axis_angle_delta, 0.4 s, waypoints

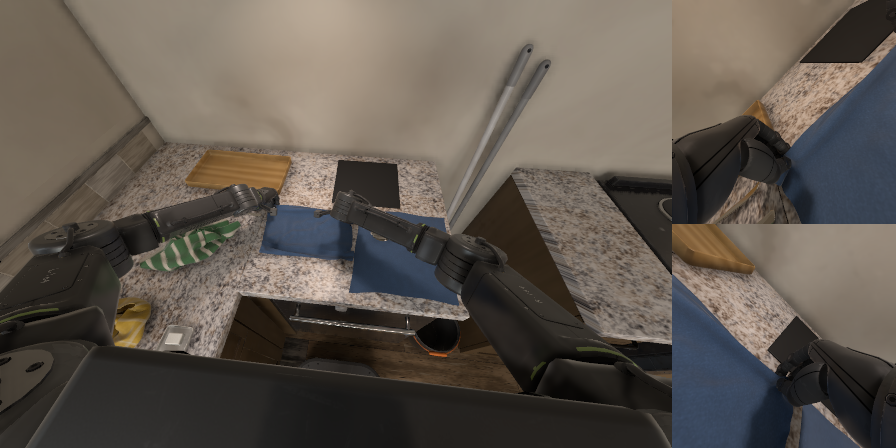R 608 38 936, 11 1 -99, 99 5 11, 0, tips 13 44 100, 21 49 105, 3 46 104, -11 42 102, -23 44 92. L 606 272 935, 11 -1 -99, -99 10 -11, 0, tips 11 -41 101, 19 -46 105, 3 -48 105, -11 -41 103, -23 -43 91. Base. Head 6 54. Camera 128 9 1541, 58 6 -81, 10 -100 0

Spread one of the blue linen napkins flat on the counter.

right position: 0.2 0.0 -0.4; rotation: -0.53 0.83 -0.16 0.3; thumb: 0.3 2.1 -1.4; index: -0.5 -2.0 -0.9; middle: 0.1 -0.8 -0.4; ring: 0.0 0.0 0.0; little: 0.0 0.0 0.0
left position: 0.2 0.0 -0.3; rotation: 0.16 0.73 0.66 0.8; thumb: 0.6 -2.5 -1.6; index: -0.3 1.9 -1.0; middle: 0.0 0.9 -0.5; ring: 0.0 0.0 0.0; little: 0.0 0.0 0.0
base: 0.0 0.0 0.0
